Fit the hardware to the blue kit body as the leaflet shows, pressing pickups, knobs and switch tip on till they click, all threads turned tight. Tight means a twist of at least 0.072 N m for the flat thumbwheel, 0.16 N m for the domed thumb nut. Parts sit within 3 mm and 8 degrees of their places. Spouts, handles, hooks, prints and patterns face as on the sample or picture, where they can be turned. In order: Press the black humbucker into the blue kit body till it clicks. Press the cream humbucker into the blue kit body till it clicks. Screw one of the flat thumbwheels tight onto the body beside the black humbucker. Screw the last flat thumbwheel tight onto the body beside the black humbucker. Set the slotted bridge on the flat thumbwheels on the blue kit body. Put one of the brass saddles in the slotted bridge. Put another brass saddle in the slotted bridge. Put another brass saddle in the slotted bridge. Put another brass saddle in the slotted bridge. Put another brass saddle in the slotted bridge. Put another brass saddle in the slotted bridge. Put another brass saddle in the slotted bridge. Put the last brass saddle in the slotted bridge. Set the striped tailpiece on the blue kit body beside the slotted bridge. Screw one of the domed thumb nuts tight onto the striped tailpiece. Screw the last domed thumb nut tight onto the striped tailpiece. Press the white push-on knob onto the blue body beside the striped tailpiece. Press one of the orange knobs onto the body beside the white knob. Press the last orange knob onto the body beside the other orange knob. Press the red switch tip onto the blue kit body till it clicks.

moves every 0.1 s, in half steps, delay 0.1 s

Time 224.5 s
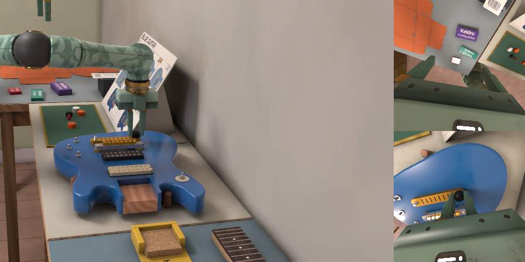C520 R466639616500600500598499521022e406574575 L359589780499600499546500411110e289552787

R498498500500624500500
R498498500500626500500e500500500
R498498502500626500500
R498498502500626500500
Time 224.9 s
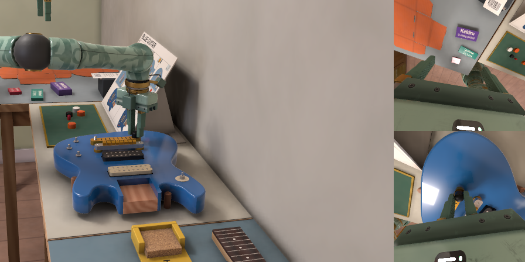C520 R466639616500600500578500437022e406575574 L359589780499600499546500411110e289552787

R498498502500626500500
R498498502500624500500
R498498502500624500500
R500498502500626500500
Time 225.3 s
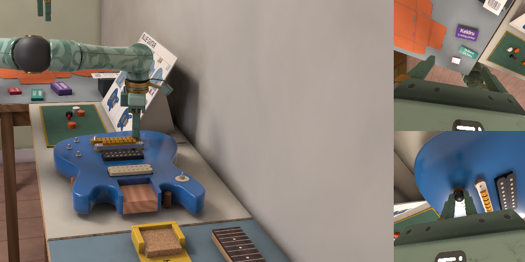C520 R466639616500600501500501400022e406576574 L359589780499600499546500411110e289552787

R500498502500620500500
R500498500500592498500
R500498500500562498500e498496498
R500498502500546500500
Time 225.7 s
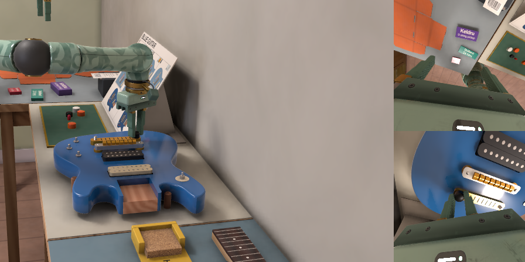C520 R466639616501600501432501427022e406578574 L359589780499600499546500411110e289552787

R500498502500542500500
R500498502500540500500
R500498502500546500500
R500498500500574498500
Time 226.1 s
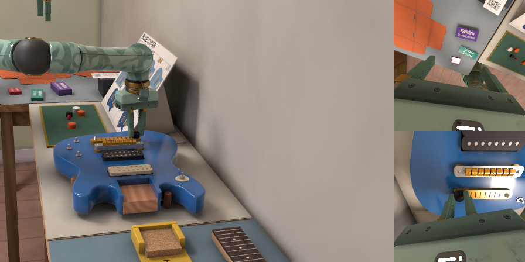C520 R466639616501600501413501451022e406578574 L359589780499600499546500411110e289552787

R500498500500604498500
R500498500500620498500
R500498500500620498500
R500498500500592498500
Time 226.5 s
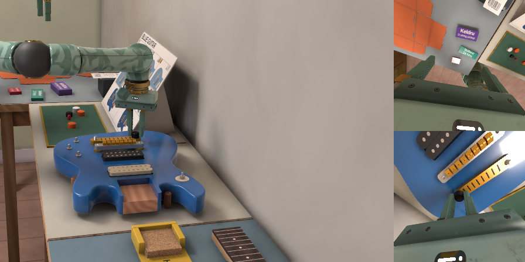C520 R466639616501600500402501522022e406579573 L359589780499600499546500411110e289552787

R500498500500562498500
R500498500500546498500
R500498500500542500500
R500498500500540500500
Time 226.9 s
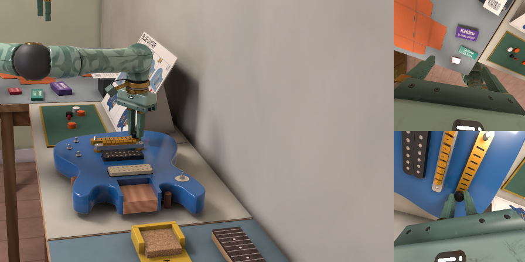C520 R466639616500600500425500566022e406581573 L359589780499600499546500411110e289552787

R500498500500542498500
R500498500500546498500e500494500
R500498500500546500510
R500498500500534500508
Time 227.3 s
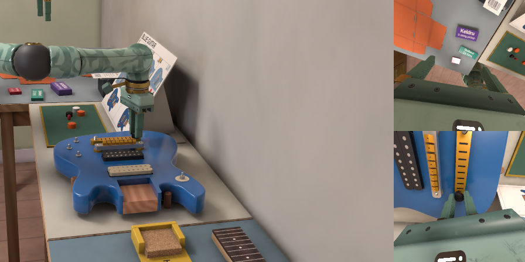C520 R466639617500600500449500586032e406580574 L359589780499600499546500411110e289552787

hold
R500500500498484498500
R498498500500454500500
R498498500500418500500
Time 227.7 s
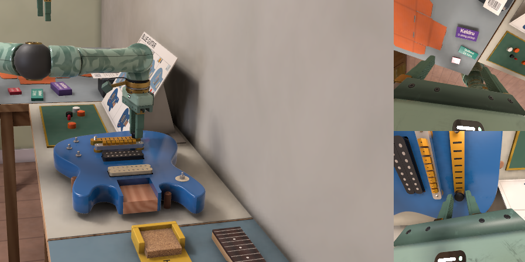C520 R466639617501600500443500582030e406580574 L359589780499600499546500411110e289552787

R498498500500390500500
R500500500500378500500
R500500500500374500500
R498500500500374500500
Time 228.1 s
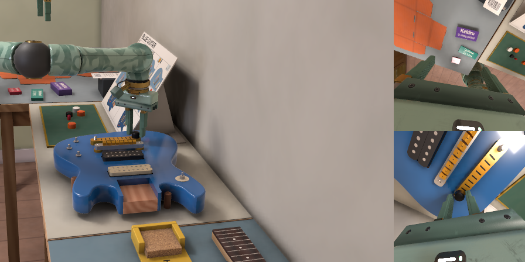C520 R466639617501600500403501525030e406580574 L359589780499600499546500411110e289552787

R498498500500374500500
R498498500500376500500
R498498500500376500500
R498498500500374500500e500486502
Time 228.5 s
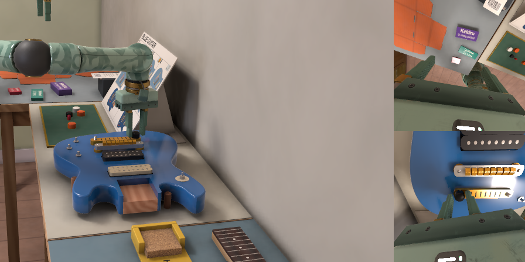C520 R466639617501600501420501440030e406579574 L359589780499600499546500411110e289552787

R498498500500374500500
R498498500500374500500
R498500498500376500500
R500500498500376500500
